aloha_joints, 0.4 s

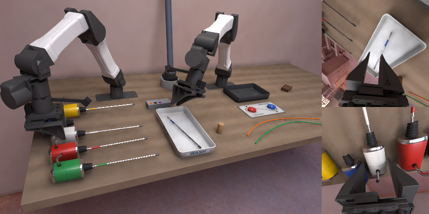R joints -44 30 84 66 90 48, 350 -533 45, 0 1 -100, 100 -3 0, 64. L joints 50 34 70 51 86 68, 346 -122 101, 22 -38 -90, -25 87 -43, 29. Camera 1017 -463 520, -79 33 -51, 34 94 7
[0.870, 0.586, 1.221, 0.889, 1.495, 1.186, 0.39, -0.766, 0.529, 1.459, 1.159, 1.568, 0.831, 0.85]

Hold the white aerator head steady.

[0.892, 0.334, 1.601, 0.528, 1.598, 1.342, 0.39, -0.766, 0.552, 1.509, 1.091, 1.566, 0.836, 0.70]
